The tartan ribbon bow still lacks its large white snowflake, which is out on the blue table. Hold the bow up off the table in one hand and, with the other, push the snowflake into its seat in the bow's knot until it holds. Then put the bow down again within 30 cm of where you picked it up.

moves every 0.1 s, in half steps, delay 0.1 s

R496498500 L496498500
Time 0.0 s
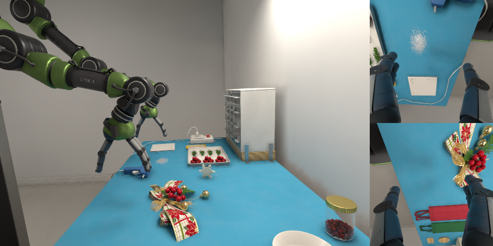C510 R449557394500600500600500497126t500425646i512574647m488574647e385470396 L452557505500600500400500503126t500575645i512426647m488426647e388470506

hold
hold
R498498501
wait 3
R514490497495512491500t500503500i500497500m500497500 L516496482497496490500t500497500i500504500m500504500
R532484496490524482500t500511500i500489500m500489500 L535494467491490480500t500488500i500512500m500512500
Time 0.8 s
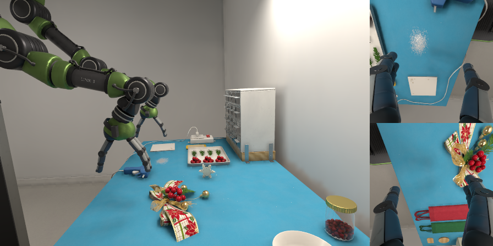C510 R449557395500600500600500497126t500425646i512574647m488574647e386470396 L452557505500600500400500503126t500575645i512426647m488426647e388470506

R547476495489536476500t500512500i500488500m500488500 L549492453487486473500t500488500i500512500m500512500
R549474494488540474500t500511499i500489499m500489499 L554490448486484471500t500489500i500511500m500511500
R549470494488542474500t500510499i500490499m500490499 L555486445486484469500t500489500i500511500m500511500
R547470495491542475500t500502500i500498500m500498500 L555484445484482470500t500489500i500511500m500511500
R545466496491542475500t500516501i500488501m500488501 L555480445484482470500t500489500i500511500m500511500
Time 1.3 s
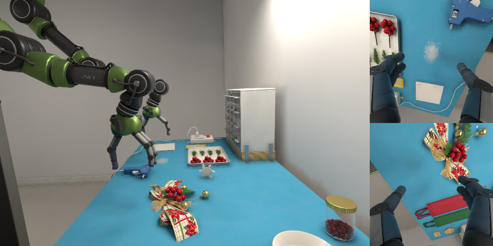C510 R458553393512599492596486476101t500440645i512558647m488558647e384471396 L461555496516599494401515494102t500560646i512441647m488441647e387471505

R543466495494544476500t500503500i500498500m500498500 L555478445483482473500t500489500i500511500m500511500
R540464494495544478500t500516500i500488500m500488500 L553474446481480474500t500489500i500511500m500511500
R537462496497546479500t500498499i500500499m500500499 L551472447481480474500t500489500i500511500m500511500
R534460495500546479500 L551468447479480475500t500489500i500512500m500512500
R532460496500546479500 L549466448479480475500t500489500i500512500m500512500
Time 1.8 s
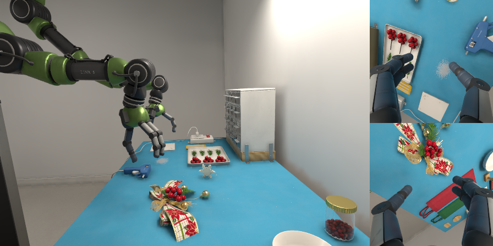C510 R467546392523595481581470450079t500453646i512549647m488549647e383472396 L473551485535592486408532478069t500544646i512458647m488458647e386472503

R529460498503546480500i500502500m500502500 L547462449480478477500t500488500i500512500m500512500
R527460499504546482500 L544460451479478477500t500495499i500504499m500504499
R522458499507546483500 L542458452477478478500t500484496i500512497m500512497
R522458499508546485500 L540456453477478478500t500497499i500502499m500502499
R521458500510546485500 L541454455476478481500t500486496i500511498m500511498
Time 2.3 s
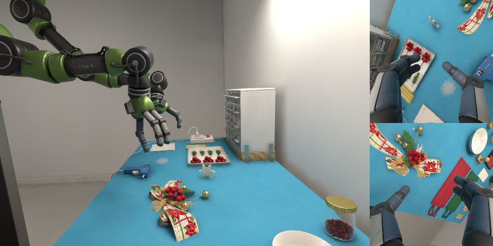C510 R474539391528592474557462427088t500447645i512552646m488552646e381474396 L484544475552583480418541460041t500529645i512471646m488471646e384473502

R519456501511546487500 L540452456476478481500t500504502i500498502m500498502
R515456503513546486500 L538448457475478484500i500498501m500498501
R513456502514546488500 L534448459475478484500
R512456505517546489500 L533446460474478485500
R509456504517546489500 L531446460474478485500t500501500
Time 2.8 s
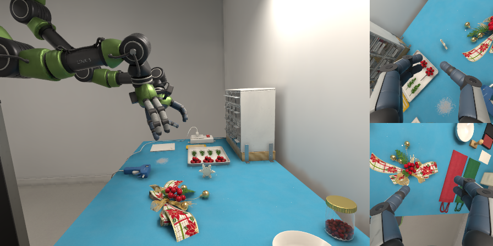C510 R478531391528592472530464412088t500447645i512552646m488552646e380475395 L492536466563574477430542443034t500526645i512475646m488475646e383474500

R508456507519546489500 L529444461472478486500
R507454508520544491500 L527444465473478488500
R506454511523544492500 L525444466471478488500
R506452511523542492500 L523444467471480488500
R504454511526542493500 L521444468472480490500
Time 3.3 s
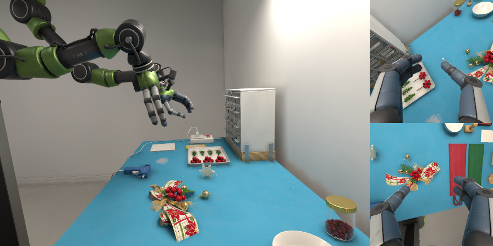C510 R480521393525594476495476403088t500447645i512552646m488552646e379476394 L499524458574562475445535424037t500528645i512473646m488473646e381475499

R502452512526540493500 L520442471470480491500
R503450514528540494500 L517440473470480491500
R501448515529540495500 L515440474468480492500
R501448515532538496500 L514440476469480494500
R499448514532538496500 L513442477468480495500
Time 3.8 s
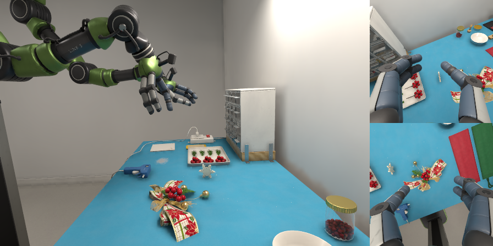C510 R481513395524596485469493405088t500447645i512552646m488552646e378477393 L503513452581553474457522412037t500528645i512473646m488473646e380476497

R500446516534536495500 L512444480469482497500
R500448516534534495500 L510448481469482497500
R498460513526524497500 L506460485477488496500
hold
hold
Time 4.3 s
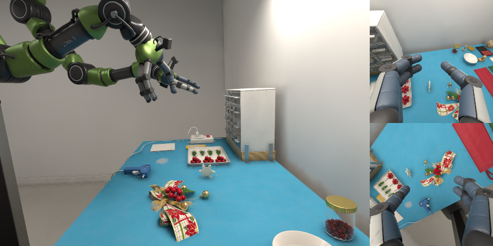C510 R482503398525597501446514417088t500447645i512552646m488552646e376478392 L507502447585545475470503405037t500528645i512473646m488473646e379477496

hold
hold
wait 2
L495496503
R496496500 L495494503
hold
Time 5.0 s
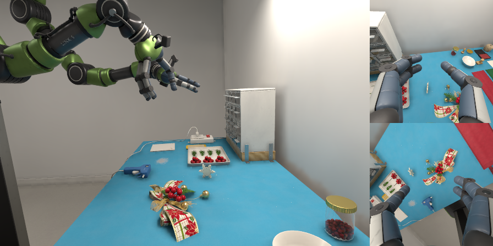C510 R482501399525597504443518420088t500447645i512552646m488552646e376478392 L507500447586544475472500404037t500528645i512473646m488473646e378477496

L496496502
R496498502
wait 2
R496500502 L496500502
R496506502e504506500 L496506502e504506500
R498516501e504516500 L496516502e504516500
R498528501e504528500 L496528502e506528499
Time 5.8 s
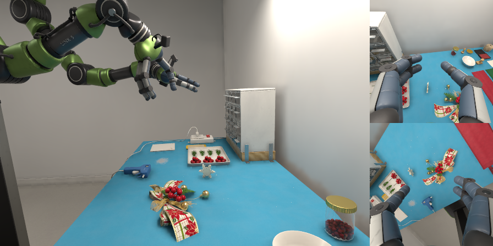C510 R482501399525597504443518420088t500447645i512552646m488552646e376478392 L507500447586544475472500404037t500528645i512473646m488473646e378478496

R498538501e504538500 L498538501e506538499
R498550501e504546500 L498550501e506546499
R498560501e503554501 L497560499e506550499
R498566501e500556500 L497566499e504552500
R496562500e502556499 L496562500e504552500
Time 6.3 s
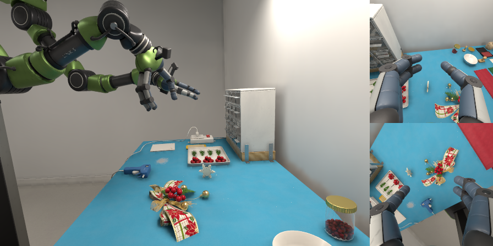C510 R482510399525597504443518420088t500447645i512552646m488552646e376486392 L507509447586544475472500404037t500528645i512473646m488473646e378486496

R496558500e503554501 L496556502e504552500
R496554500e504552500 L496554502e504552500
R498552501e504552500 L498550501e506550499
R498552501e504552500 L498552501e506550499
R498552501e504552500 L498550501e506550499
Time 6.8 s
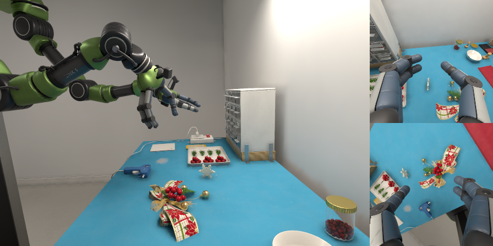C510 R481521399525597504443518420088t500447645i512552646m488552646e375498392 L506520447586544475472500404037t500528645i512473646m488473646e378497496

R498554501e504552500 L496554502e504552500
R496552502e504552500 L496552502e504552500
R496552502e504552500 L496552502e504552500
R496552502e504552500 L498554501e506552499
R498552501e504552500 L498554501e506552499
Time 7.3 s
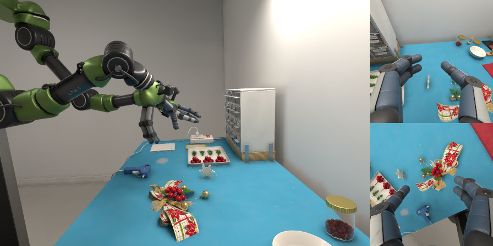C510 R481533399525597504443518420088t500447645i512552646m488552646e375509392 L506532447586544475472500404037t500528645i512473646m488473646e378508496

R498556501e504554500 L497554499e506552499
R498556501e504554500 L497556499e504552500
R498554501e504554500 L496554500e504552500
R498554501e504552500 L496554502e504552500
R498552501e504552500 L496552502e504552500
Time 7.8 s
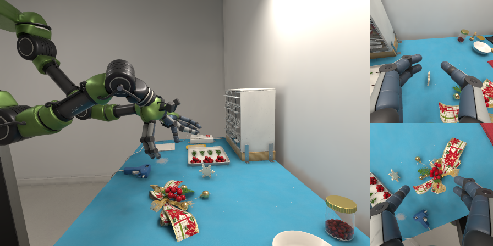C510 R482545399525597504443518420088t500447645i512552646m488552646e375520392 L506544447586544475472500404037t500528645i512473646m488473646e378519496

R498552501e504552500 L498552501e504552500
R498552501e504554500 L498552501e506552499
R498554501e504554500 L498552501e506552499
R496554502e503554501 L498554501e504552500
R496552502e503554501 L498552501e504552500
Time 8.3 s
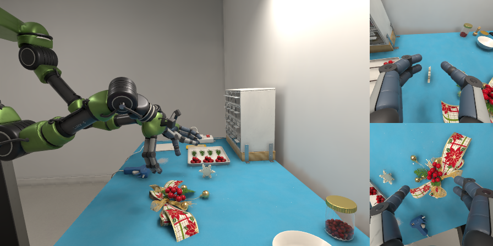C510 R482554399525597504443518420088t500447645i512552646m488552646e376531392 L506553447586544475472500404037t500528645i512473646m488473646e378530496

R496552500e503554501 L498552501e504552500
R497548499e504552500 L496548502e504552500
R497542499e506550499 L496542502e504552500
R498530501e507538501 L496530502e504540500
R498518501e507524501 L498518501e504526500
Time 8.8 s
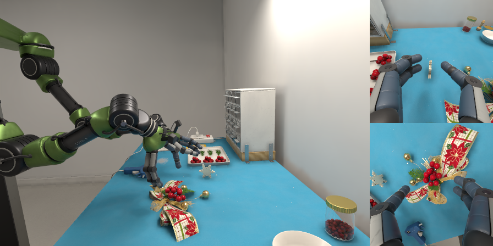C510 R481565399525597504443518420088t500447645i512552646m488552646e376542392 L506564447586544475472500404037t500528645i512473646m488473646e378541496

hold
hold
hold
hold
R505524502 L513524495
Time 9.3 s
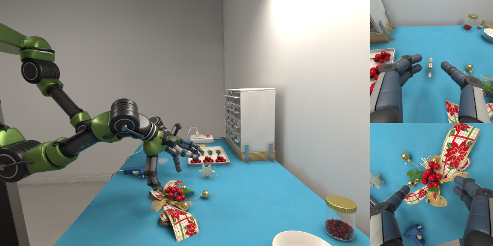C510 R481568399525597504443518420088t500447645i512552646m488552646e376545392 L506567447586544475472500404037t500528645i512473646m488473646e378545496

R510546501 L529546491
R515562503 L541562487
R515560503 L541562487
R513552502 L537556489
R510544501 L529546491
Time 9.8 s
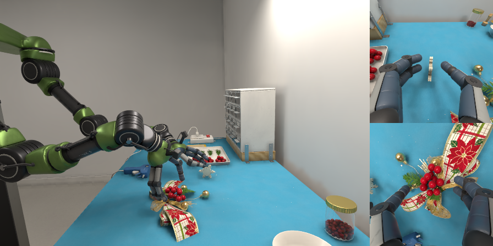C510 R484578399525597504443518420088t500447645i512552646m488552646e376546392 L513577445586544474471500404037t500528645i512473646m488473646e385539494

R505530502 L518530495
hold
hold
L498498501
hold
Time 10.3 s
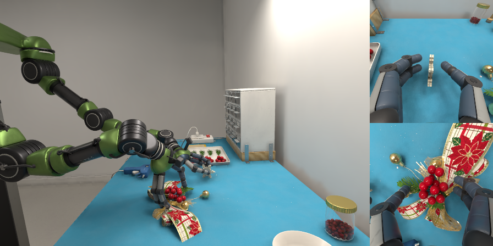C510 R485583399525597504443518420088t500447645i512552646m488552646e376545392 L516582444586544475472500404037t500528645i512473646m488473646e392531493

hold
hold
hold
R497496499502498499500t500506500i500495500m500495500 L495496503498500501500t500495500i500504500m500504500
R495496496505496497500 L495494503
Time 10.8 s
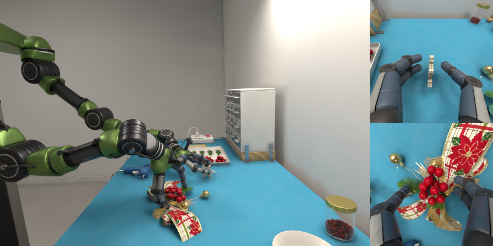C510 R485583399525597504443518420088t500447645i512552646m488552646e376545392 L517582444586544475472500404037t500528645i512473646m488473646e393530492

R496494493508496498500i500495500m500495500 Lt500495500i500504500m500504500
R496496493508494498500t500506500i500495500m500494500 Lt500495500i500504500m500504500
R497496495506496499500t500506500i500495500m500495500 Lt500495500i500504500m500504500
Ri500495500m500495500 Lt500495500i500504500m500504500
Rt500505500i500495500m500495500 Lt500495500i500504500m500504500
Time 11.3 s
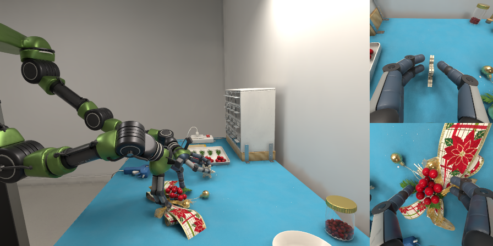C510 R485582398526596508446522419073t500455645i512545646m488545646e376545390 L517582444586544474472499404025t500521645i512479646m488479646e393531493

Rt500505500i500495500m500495500 Lt500495500i500504500m500504500
Rt500505500i500495500m500495500 Lt500495500i500504500m500504500
Rt500499500i500495500m500495500 Lt500495500i500504500m500504500
Rt500499500i500495500m500495500 Lt500495500i500504500m500504500
Ri500495500m500495500 Lt500495500i500504500m500504500
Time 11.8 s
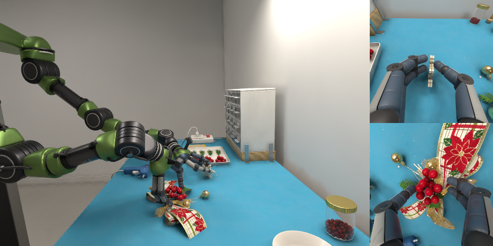C510 R485582398526596509446522419062t500459645i512538646m488540646e376545390 L517582444586544474472499404011t500513645i512485646m488485646e393531493

Ri500495500m500495500 Lt500495500i500504500m500504500
Ri500495500m500495500 Lt500495500i500504500m500504500
Ri500495500m500495500 Lt500498499i500501500m500501500
Ri500495500m500495500 Lt500495497i500504498m500504498
Ri500495500m500495500 Lt500491495i500507497m500507497
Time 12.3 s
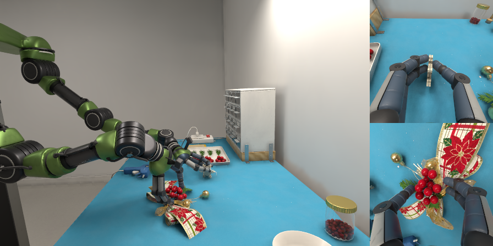C510 R485582398526596509446522419058t500458645i512531646m488536647e376545390 L517582444586544474472499404005t500509646i512487647m488487647e393531493

Ri500495500m500495500 Lt500490495i500508497m500508497
Ri500495500m500495500 Lt500490495i500508497m500508497
Ri500495500m500495500
Ri500495500m500494500 Lt500491496
Ri500495500
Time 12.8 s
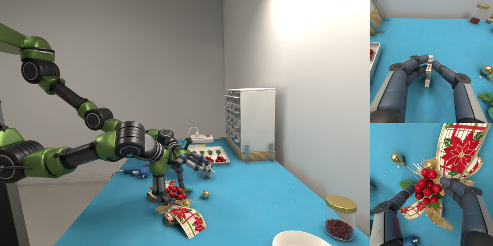C510 R485582398526596509446522419054t500458645i512524646m488533647e376545390 L517582444586544474472499404003t500508645i512488646m488488646e393531493

Ri500495500m500494499
Ri500495500m500494499
Ri500495500
Ri500495500m500494500
Rt500501500i500495500
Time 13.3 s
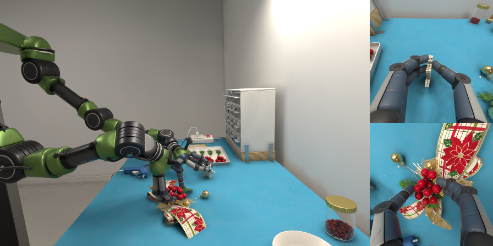C510 R485582398526596509446522419049t500457645i512517647m488530647e376545390 L517582444586544474472499404003t500508645i512488646m488488646e393531493

Ri500495500m500494500
Rt500501500i500494500m500494499
Rt500501500i500494499m500493499
Ri500494499m500493499
Rt500501500i500494499
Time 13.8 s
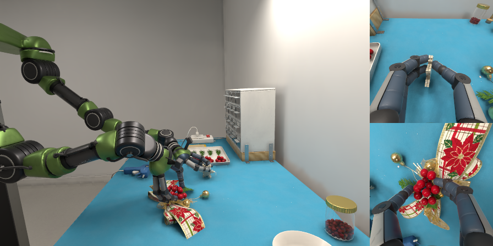C510 R485582398526596509446522419046t500456645i512512647m488526647e376545390 L517582444586544474472499404003t500508645i512488646m488488646e393531493

Rt500501500i500499499m500494499
Rt500501500m500494500
Rt500501500
Rm500494500
Rt500501500m500493499
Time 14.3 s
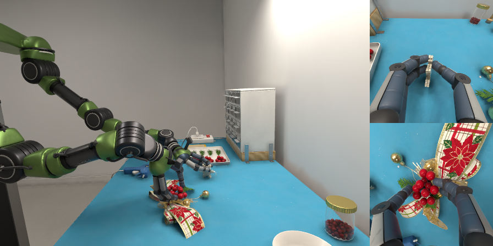C510 R485582398526596509446522419046t500454645i512511646m488523648e376545390 L517582444586544474472499404003t500508645i512488646m488488646e393531493

Rt500501500m500492499
Rt500501500m500492499
Rt500501500i500501500m500492499
Rt500501500m500492499
Rt500501500m500492499
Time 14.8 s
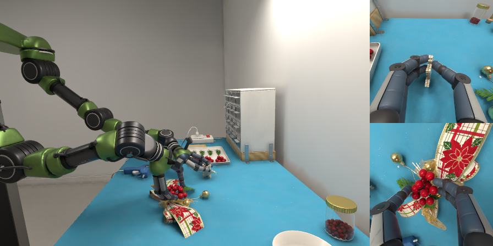C510 R485582398526596509446522419045t500452645i512511646m488518648e376545390 L517582444586544474472499404003t500508645i512488646m488488646e393531493

Rt500501500m500492499
Rm500492498
Rt500501500m500491498
Rm500496498
Rt500507500i500497499m500493497
